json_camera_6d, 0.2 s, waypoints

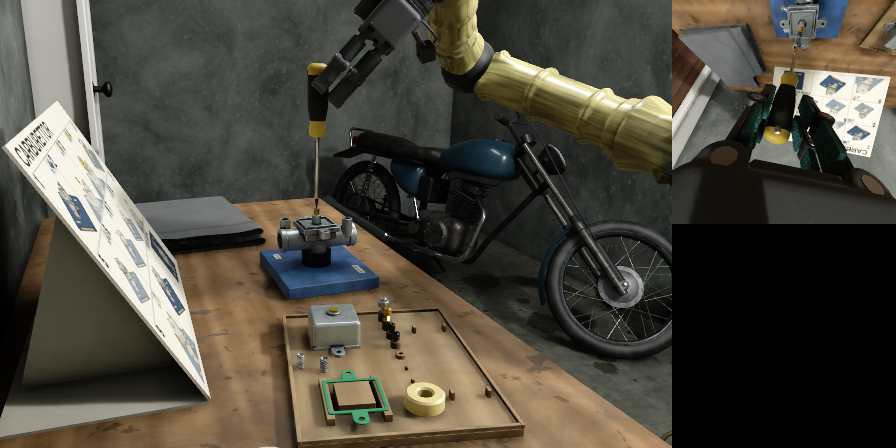R -4 -198 855, -68 70 22, 1 30 -95, 32. Camera 1164, 1 -96 -28
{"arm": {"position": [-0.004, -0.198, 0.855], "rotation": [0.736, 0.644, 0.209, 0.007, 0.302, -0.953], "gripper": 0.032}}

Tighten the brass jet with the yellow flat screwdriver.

{"arm": {"position": [-0.004, -0.196, 0.855], "rotation": [0.738, 0.653, 0.172, -0.036, 0.292, -0.956], "gripper": 0.000}}
